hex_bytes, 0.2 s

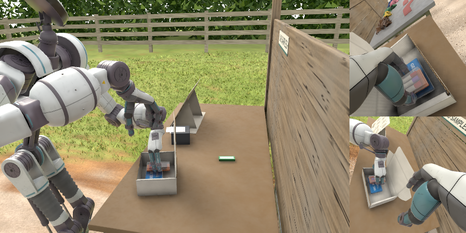R -133 405 1003, 0 100 -1, 70 0 71, 80, tips 21 8 153, 30 108 154, 6 108 154. L -109 707 1253, 9 100 0, -2 0 100, 53, tips 22 -18 154, 29 -91 154, 6 -92 154. Base. Camera 758, -1 34 94, 100 3 0

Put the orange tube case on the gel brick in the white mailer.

80080080080080080053280080080080080080080080080080280482D800800800AD0800800800800800800800800800800800800
